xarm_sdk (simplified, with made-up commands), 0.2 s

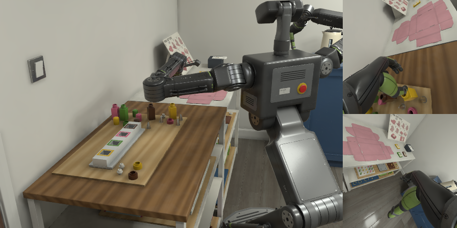R 383 -306 313, 0 0 -100, 100 0 0, 96, tips 15 -12 123, 21 106 124, 4 106 125, -13 107 122, -28 104 102. L 429 320 137, 1 0 -100, -100 7 -1, 45, tips 15 -17 124, 24 -77 125, 6 -77 125, -10 -40 66, -22 -39 60. Base. Camera -1220 925 707, 88 -31 -36, -34 -94 -3
right.set_servo_cartesian([383.5, -306.3, 313.1, -180.0, -0.1, 89.9])
right.set_gripper_position(850)
right.move_thumb(14.9, -12.0, 123.1)
right.move_index(21.1, 105.6, 124.2)
right.move_middle(3.9, 106.3, 125.3)
right.move_ring(-12.6, 106.7, 121.6)
right.move_little(-28.2, 104.3, 102.2)
left.set_servo_cartesian([428.9, 320.4, 136.8, -179.4, 0.0, -94.1])
left.set_gripper_position(401)
left.move_thumb(15.2, -16.8, 124.3)
left.move_index(23.8, -76.8, 125.4)
left.move_middle(5.8, -77.4, 125.3)
left.move_ring(-10.0, -40.1, 66.3)
left.move_little(-21.6, -38.7, 59.7)
base.move(0.0, 0.0, 0.0)

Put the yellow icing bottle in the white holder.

right.set_servo_cartesian([383.2, -306.4, 313.4, -180.0, -0.1, 89.9])
left.set_servo_cartesian([412.8, 340.2, 119.2, -179.8, -0.4, -94.4])
left.set_gripper_position(400)
left.move_thumb(14.8, -16.6, 123.9)
left.move_index(24.3, -76.5, 125.2)
left.move_middle(5.8, -77.3, 125.4)
left.move_ring(-10.1, -39.9, 66.7)
left.move_little(-21.4, -38.8, 59.9)
base.move(0.2, 0.1, 0.0)
